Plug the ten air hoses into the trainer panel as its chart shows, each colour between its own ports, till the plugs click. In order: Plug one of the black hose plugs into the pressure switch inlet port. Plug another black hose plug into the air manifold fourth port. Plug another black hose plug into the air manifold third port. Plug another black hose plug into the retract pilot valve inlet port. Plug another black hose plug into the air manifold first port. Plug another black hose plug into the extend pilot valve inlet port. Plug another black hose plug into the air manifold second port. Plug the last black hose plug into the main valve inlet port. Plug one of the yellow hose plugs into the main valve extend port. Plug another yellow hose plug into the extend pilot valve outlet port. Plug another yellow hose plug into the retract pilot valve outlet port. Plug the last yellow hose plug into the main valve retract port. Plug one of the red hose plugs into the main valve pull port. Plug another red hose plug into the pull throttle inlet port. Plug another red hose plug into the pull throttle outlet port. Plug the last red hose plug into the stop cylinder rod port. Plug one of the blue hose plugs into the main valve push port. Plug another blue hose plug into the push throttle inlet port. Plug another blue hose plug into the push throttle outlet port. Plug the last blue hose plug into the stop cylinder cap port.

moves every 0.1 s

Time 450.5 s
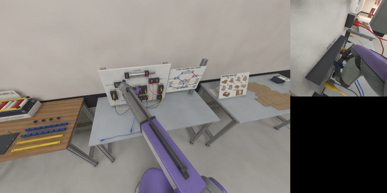C543 R475671448492591542597497524000t519536604i519558604m507532570r492528564l483531556e466627395

hold
R501498498t500508496i501492496r500500499
R501498499t500500499i500501500r500501500
Rt500499500r499500500
R501499500r500500499
Rt500499500i500500499r500500499
Rt500498500
R501498499t500495501i499505501m500500501r500500501l500500501
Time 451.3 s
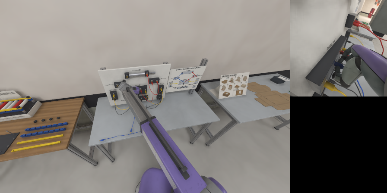C543 R476671448492591542597497524000t519534604i519561604m507532570r493529564l484531556e466627395

R501497498t499491500i498509502m500500503r500500505l499500502
R501494496t499492501i499509501m500502510r499501509l499500507
R501490493t499496500i499505501l499500510
R502484487t500500499i500501500m499503509r499502508l500501508
R504480481t500501499m499503508l500501506
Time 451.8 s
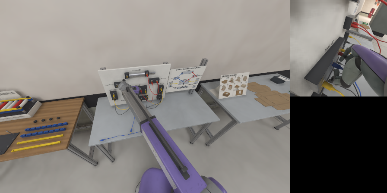C543 R476668446492590542597497524012t518526605i517570606m507534580r492530574l482531565e466624393

R506478472m500501503l500501502
R508479466m500501503r500501501l500500504
R508483463m500501503l500500502
R507489467
R504494480l500501501
